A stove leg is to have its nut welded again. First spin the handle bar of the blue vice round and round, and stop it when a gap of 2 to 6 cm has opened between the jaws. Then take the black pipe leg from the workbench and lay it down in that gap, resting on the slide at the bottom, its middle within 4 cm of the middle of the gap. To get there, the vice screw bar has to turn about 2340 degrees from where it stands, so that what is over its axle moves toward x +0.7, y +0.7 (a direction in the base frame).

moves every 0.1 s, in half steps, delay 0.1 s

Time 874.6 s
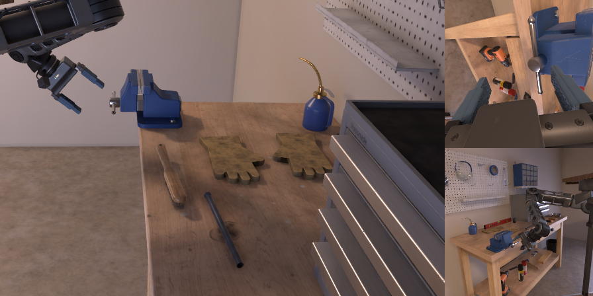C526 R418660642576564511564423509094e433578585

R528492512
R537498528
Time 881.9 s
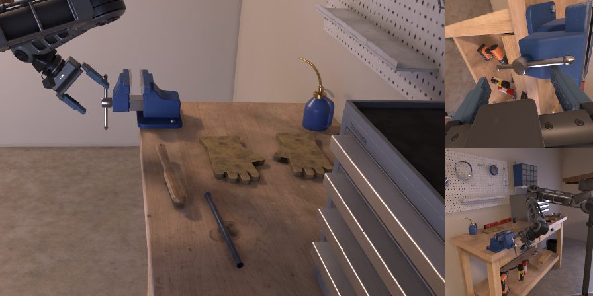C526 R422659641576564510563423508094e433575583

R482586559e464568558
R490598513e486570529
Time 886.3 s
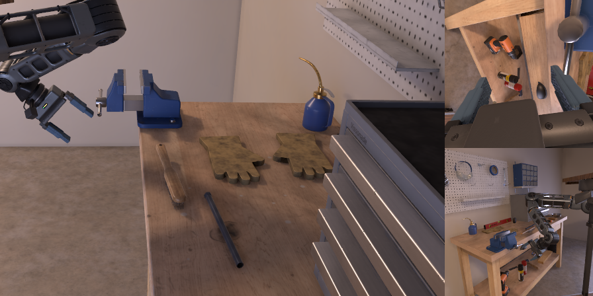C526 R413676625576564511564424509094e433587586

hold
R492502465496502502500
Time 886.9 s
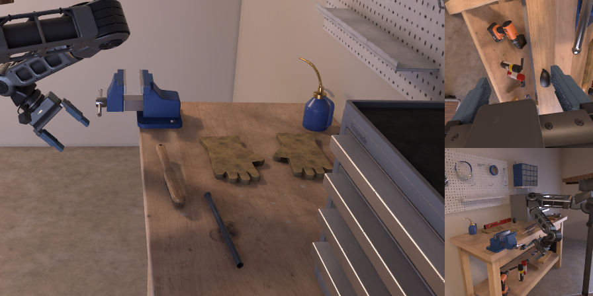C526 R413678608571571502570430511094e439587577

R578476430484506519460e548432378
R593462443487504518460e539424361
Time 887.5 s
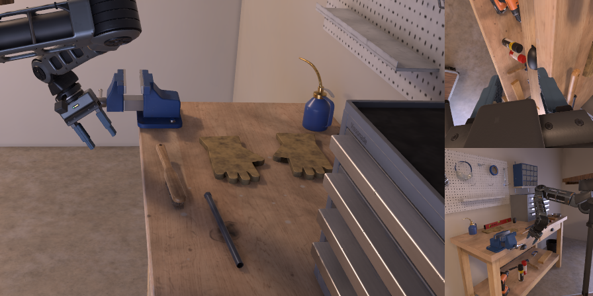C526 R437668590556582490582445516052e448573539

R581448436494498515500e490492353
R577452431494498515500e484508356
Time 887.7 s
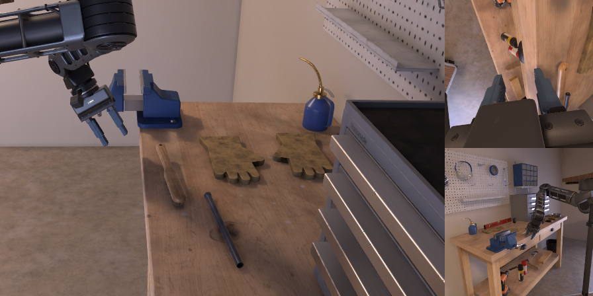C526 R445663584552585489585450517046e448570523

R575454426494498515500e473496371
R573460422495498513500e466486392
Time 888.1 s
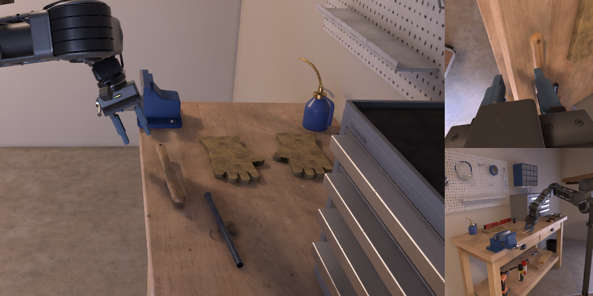C526 R461654568543589486590461520046e442569496

R577474420495500513500e467502425
R578482421495498513500e470496443
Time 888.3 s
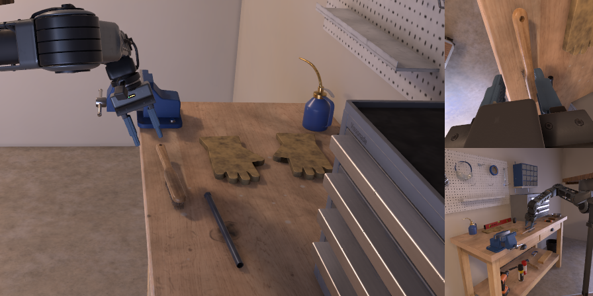C526 R469651559538591484591466521046e439571486

R578488421492498514500e477498459
R582498423492500514500e485506470
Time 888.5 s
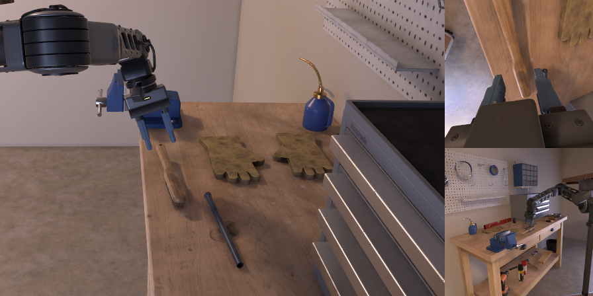C526 R477650551533593483593471523046e435570480

R581506429495500513500e494514483
R580518433495500513500e503522495
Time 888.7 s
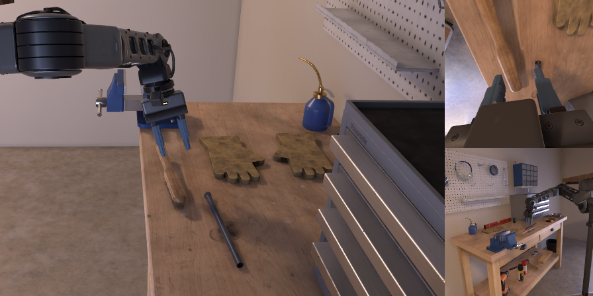C526 R488651540527594480595478523046e433571476

R575526442493500512500
R565536452493500512500
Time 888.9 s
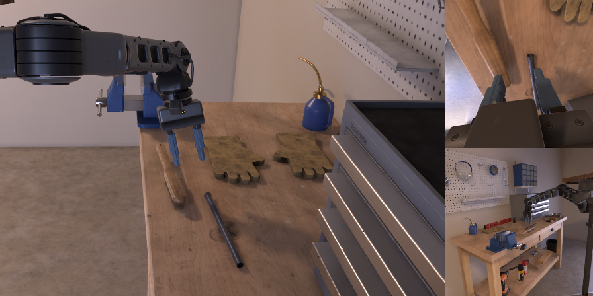C526 R494653535523595478595482524046e433572475

R550538462492500509500
R536540470493500508500
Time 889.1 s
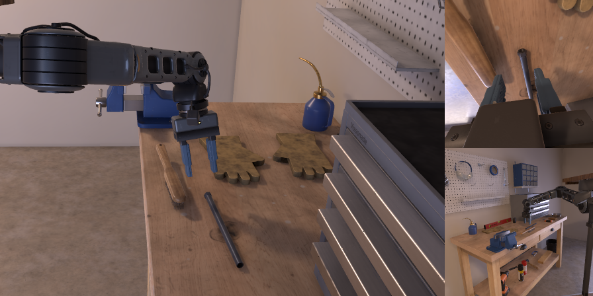C526 R500657530519595476596487524046e435576477

R522536478494500506500
R509520489
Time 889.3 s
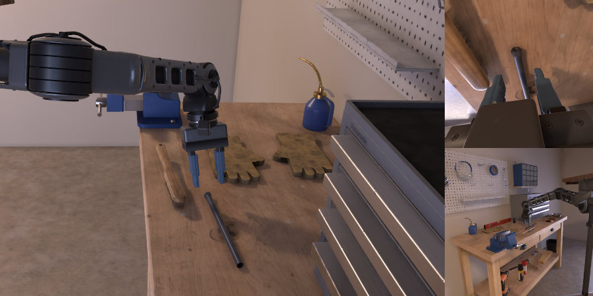C526 R504662527516595474597490524046e437580478

R500506496
hold
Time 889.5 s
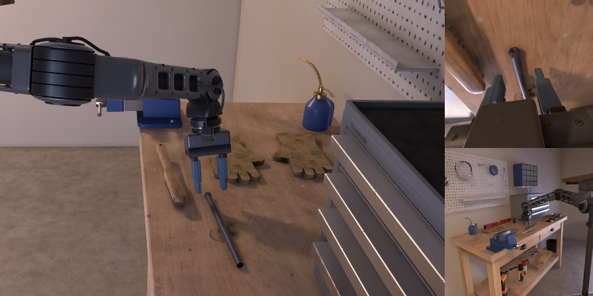C526 R505664526515595473597491524046e438582479

hold
hold
hold
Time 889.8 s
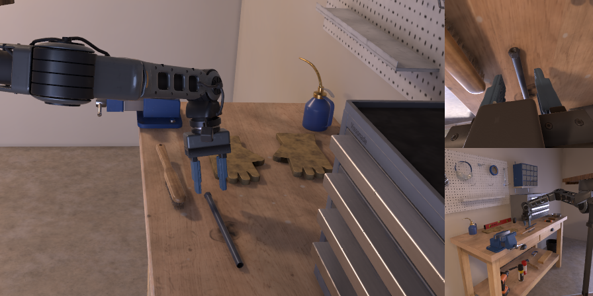C526 R505664526515595473597491524046e438582479

R499494502
hold
R497496501
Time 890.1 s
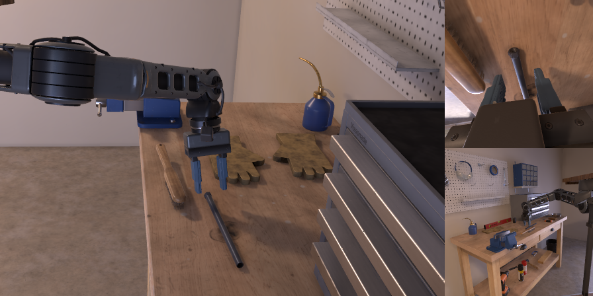C526 R505663526516595473597491524046e438582479

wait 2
R498496499500500500488
R498500499
R499504497e502500504
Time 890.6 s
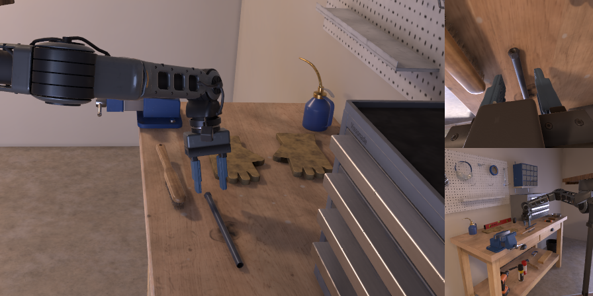C526 R505664526515595473597491524046e438582479

R499508495e500500500
R499506495
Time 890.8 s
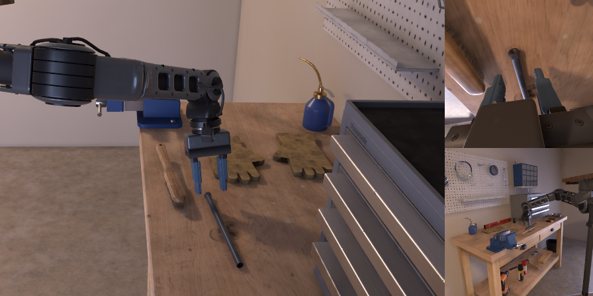C526 R505664526515595473597491524046e438583479

R499508495
R500508496
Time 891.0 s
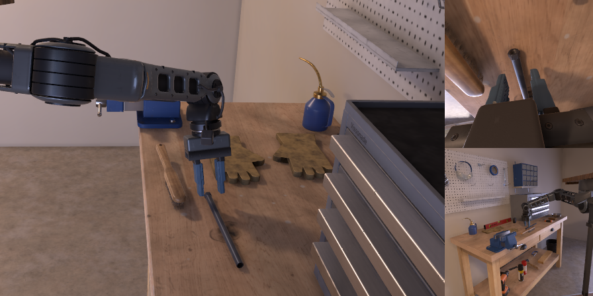C526 R505666525515595473597491524034e438583479

R500508496
R499506497
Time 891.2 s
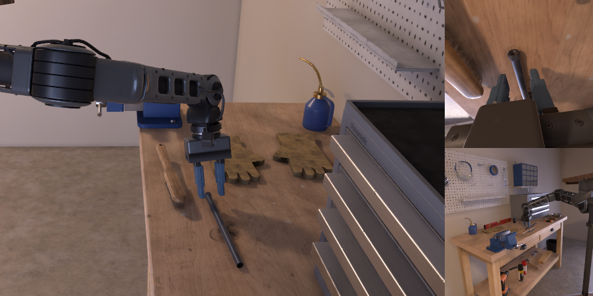C526 R505667525515595473597491524034e438584479

R498506496
R498508496
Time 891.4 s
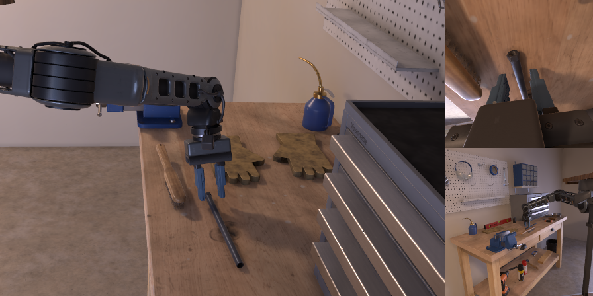C526 R506668525515595473597491524034e438585479

R499510497
R499508497
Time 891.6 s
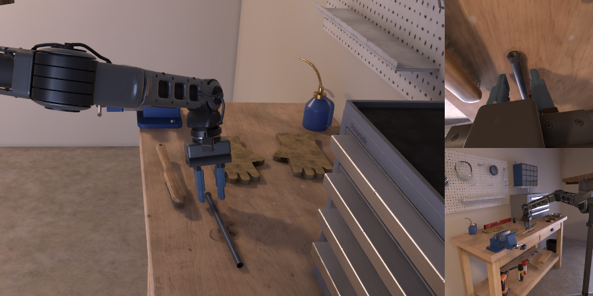C526 R505669524515595473597491524034e438585479

R499508497
R499506497
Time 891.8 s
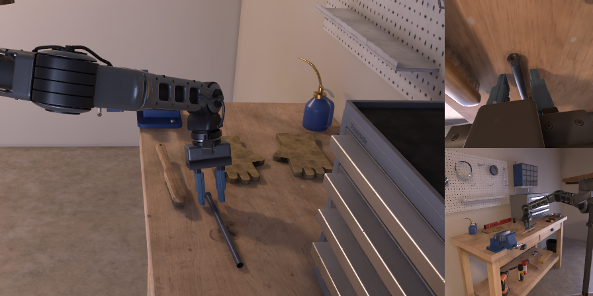C526 R506670524515595473597491524034e438586479

R499508497
R499506497
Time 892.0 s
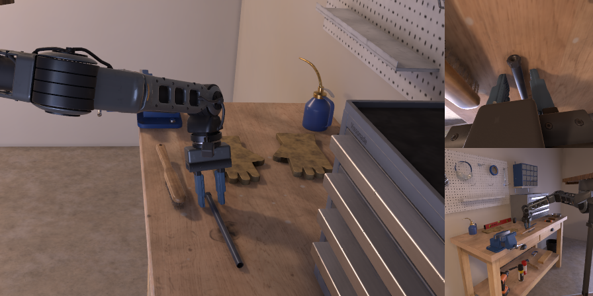C526 R506672524515595473597491524034e438587479

R498496499
hold
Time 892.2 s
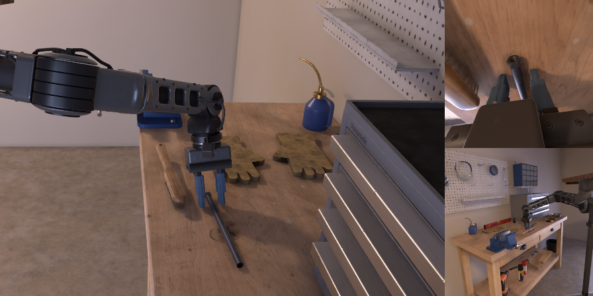C526 R506672524515595473597491524034e438587479

hold
hold
hold
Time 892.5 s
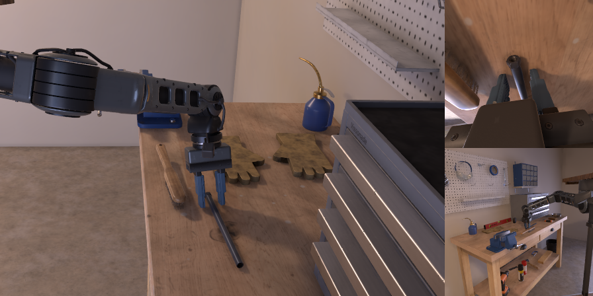C526 R506672524515595473597491524034e438587479

hold
R497496501500500500466
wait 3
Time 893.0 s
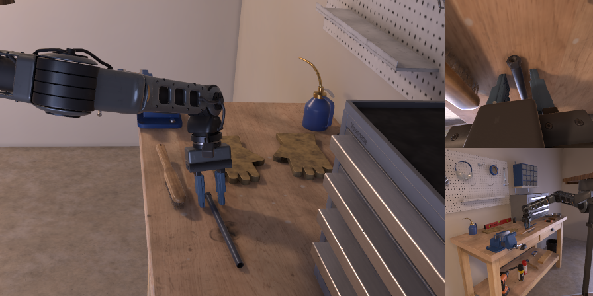C526 R506672524515595473597491524034e438587479

hold
hold
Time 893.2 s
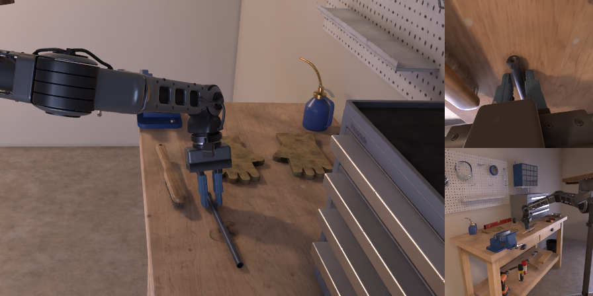C526 R506672524515595473597491524017e438587479

hold
hold
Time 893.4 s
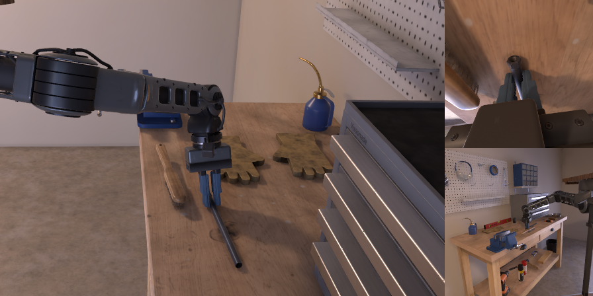C526 R506672524515595473597491524013e438587479

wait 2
R503472518498492499500
R511448541497482498500
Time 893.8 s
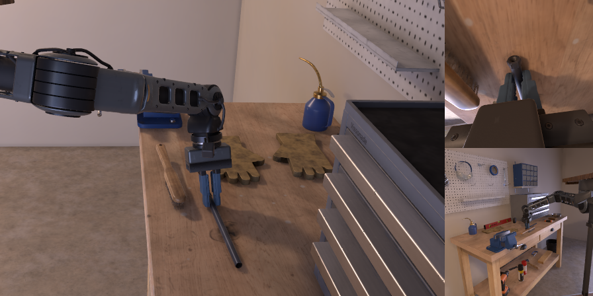C526 R506670525516595473596491526013e438587479

R517438566495472497500
R519446576493466496500e520470553
